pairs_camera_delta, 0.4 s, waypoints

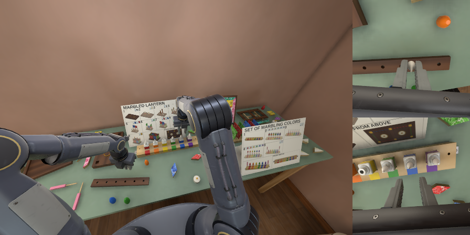R 38 90 751, 0 74 68, 99 -10 11, 29. L -262 272 643, 0 74 67, 99 8 -8, 13. Base. Camera 734, 0 -74 -67

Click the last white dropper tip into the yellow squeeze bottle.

R: position x=+63 y=+3 z=-2 rotation rx=-0.1 ry=+0.0 rz=-0.1 | L: position x=+87 y=-68 z=+31 rotation rx=-0.2 ry=+4.7 rz=+3.9 grip=-13 | base forward=+0 left=+0 turn_left=+0.0
